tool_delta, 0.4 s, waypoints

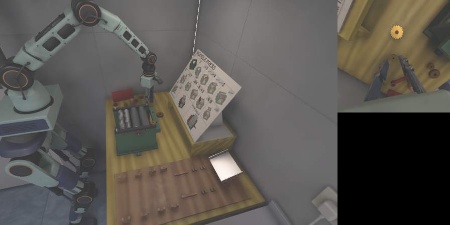R -91 639 921, 0 100 0, -37 0 -93, 38. Base. Camera 700, 3 62 79, 100 -4 0

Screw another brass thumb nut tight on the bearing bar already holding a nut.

R501499534500500502500 B500500500
